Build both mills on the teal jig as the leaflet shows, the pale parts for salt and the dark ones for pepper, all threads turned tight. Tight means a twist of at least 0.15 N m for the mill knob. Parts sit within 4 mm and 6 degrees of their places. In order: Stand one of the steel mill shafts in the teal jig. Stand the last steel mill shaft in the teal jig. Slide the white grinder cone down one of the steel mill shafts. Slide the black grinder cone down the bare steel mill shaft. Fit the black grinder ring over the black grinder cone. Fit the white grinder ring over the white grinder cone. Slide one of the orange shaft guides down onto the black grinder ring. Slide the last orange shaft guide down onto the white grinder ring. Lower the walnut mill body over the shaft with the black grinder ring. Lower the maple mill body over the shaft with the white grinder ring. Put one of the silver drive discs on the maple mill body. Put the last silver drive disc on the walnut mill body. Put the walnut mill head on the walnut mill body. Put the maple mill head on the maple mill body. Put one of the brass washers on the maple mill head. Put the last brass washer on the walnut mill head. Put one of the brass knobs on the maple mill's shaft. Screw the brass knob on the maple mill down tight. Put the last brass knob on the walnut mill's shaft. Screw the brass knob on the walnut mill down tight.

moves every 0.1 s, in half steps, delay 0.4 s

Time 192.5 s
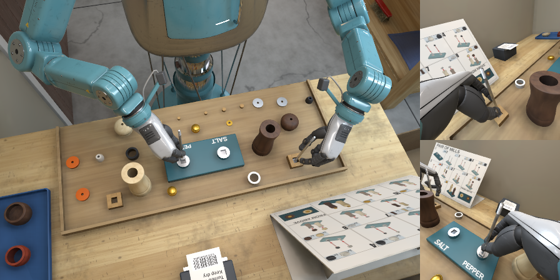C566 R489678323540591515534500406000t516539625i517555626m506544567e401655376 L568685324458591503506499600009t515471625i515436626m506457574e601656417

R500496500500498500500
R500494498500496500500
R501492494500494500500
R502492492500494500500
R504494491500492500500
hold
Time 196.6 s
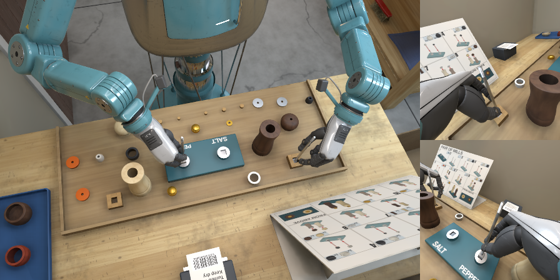C566 R490678321539591517539501408000t515538624i516555626m506544567e402654373 L568685324458591503506499600009t515471625i515436626m506457574e601656417

hold
R500502500
hold
R500502498
R500504500
hold
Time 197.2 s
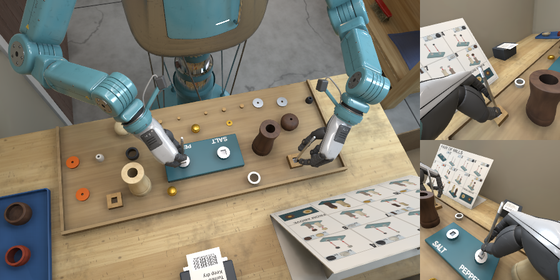C566 R490678321539591517539501408000t515538624i516555626m506544567e402654373 L568685324458591503506499600009t515471625i515436626m506457574e601656417

R498502500
hold
hold
hold
R500502502
R499506506
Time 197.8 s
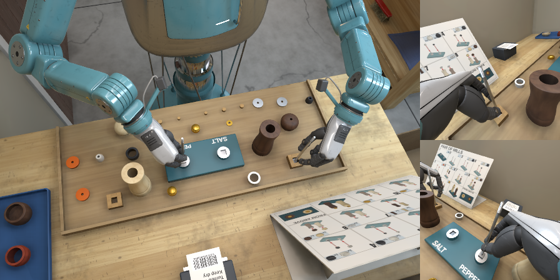C566 R490679321539591517539501408000t515538624i516555626m506544567e402654373 L568685324458591503506499600009t515471625i515436626m506457574e601656417

R499506506
R499506506
hold
hold
hold
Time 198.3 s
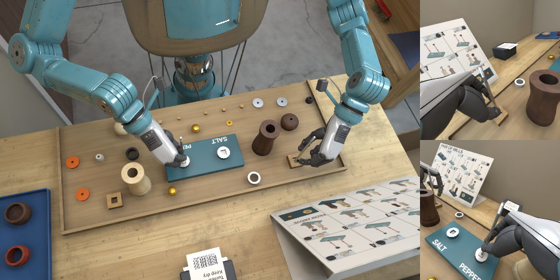C566 R490680321539591517539501408000t515538624i516555626m506544567e401654374 L568685324458591503506499600009t515471625i515436626m506457574e601656417

Rt500503499i500497499 L500500500500498500500t500494500i501506500
Rt500501500i500499500 L500500500498498500500
Rt500499500i500501500 Li501506500
R498498500t500498500i500502500 L500500500500502500500t500495500i501506500
R491490496t500498500i500502500 Lt500495500i501506500
R480480491t500497500i499503500 Lt500495500i501506500
